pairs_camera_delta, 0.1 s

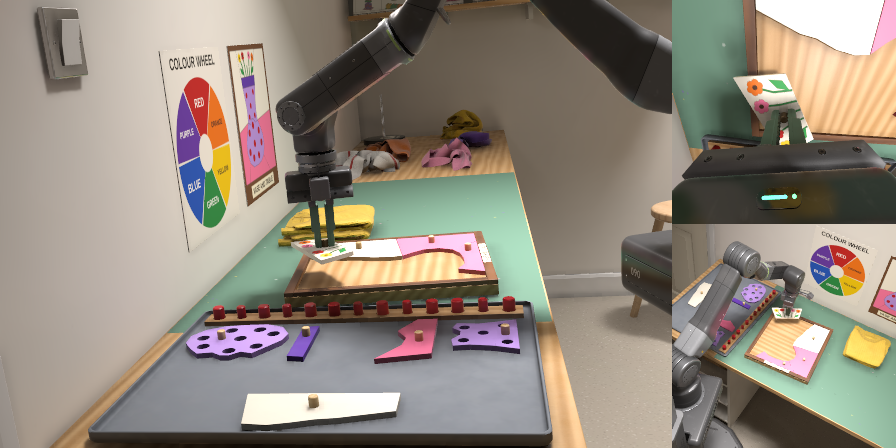R -20 26 1332, 9 97 22, 99 -11 4, 11. Base. Camera 420, -10 -97 -23

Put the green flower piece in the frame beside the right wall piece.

position x=-2 y=-3 z=+36 rotation rx=+1.9 ry=+18.4 rz=+4.3 grip=-5 | base forward=+0 left=+0 turn_left=+0.0
